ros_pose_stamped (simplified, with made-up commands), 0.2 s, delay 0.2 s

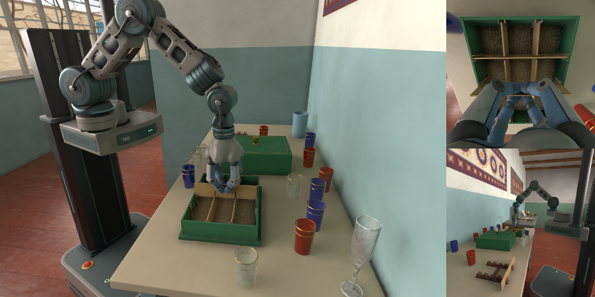R 572 24 88, 1 -1 -100, 94 -35 2, 3, tips 0 -10 157, 11 0 157, 0 12 157, -12 0 157. Base. Camera 933 -508 481, -52 76 -39, 83 56 -2
pose: {position: {x: 0.5719, y: 0.0242, z: 0.0876}, orientation: {x: 0.820, y: 0.572, z: 0.002, w: 0.009}}
gripper: {position: 0.0033}
thumb: {thumb_x: 0.0000, thumb_y: -0.0104, thumb_z: 0.1570}
index: {index_x: 0.0113, index_y: 0.0000, index_z: 0.1568}
middle: {middle_x: 0.0000, middle_y: 0.0119, middle_z: 0.1570}
ring: {ring_x: -0.0123, ring_y: 0.0000, ring_z: 0.1570}
base: {forward: 0.0000, left: 0.0000, turn_left: 0.000}

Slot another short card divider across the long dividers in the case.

pose: {position: {x: 0.5724, y: 0.0244, z: 0.0667}, orientation: {x: 0.820, y: 0.572, z: -0.003, w: 0.009}}
gripper: {position: 0.0000}
thumb: {thumb_x: 0.0010, thumb_y: 0.0026, thumb_z: 0.1491}
index: {index_x: -0.0027, index_y: -0.0010, index_z: 0.1488}
middle: {middle_x: 0.0040, middle_y: -0.0071, middle_z: 0.1450}
ring: {ring_x: 0.0017, ring_y: -0.0010, ring_z: 0.1490}
